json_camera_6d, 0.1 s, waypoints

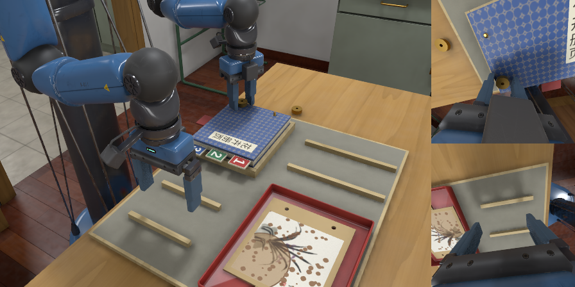R -80 83 674, 5 80 60, -85 -29 45, 93. L 65 -105 964, 4 80 60, -87 33 -37, 37. Base. Camera 558, -4 -80 -60
{"right": {"position": [-0.080, 0.083, 0.674], "rotation": [-0.529, 0.526, -0.666, -0.847, -0.286, 0.447], "gripper": 0.093}, "left": {"position": [0.065, -0.105, 0.964], "rotation": [0.494, 0.501, -0.710, -0.868, 0.326, -0.374], "gripper": 0.037}, "base": [0.000, 0.000, 0.000]}

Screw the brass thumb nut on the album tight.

{"right": {"position": [-0.080, 0.083, 0.674], "rotation": [-0.535, 0.522, -0.664, -0.844, -0.297, 0.446], "gripper": 0.093}, "left": {"position": [0.065, -0.106, 0.963], "rotation": [0.720, 0.390, -0.574, -0.693, 0.455, -0.559], "gripper": 0.037}, "base": [0.000, 0.000, 0.000]}
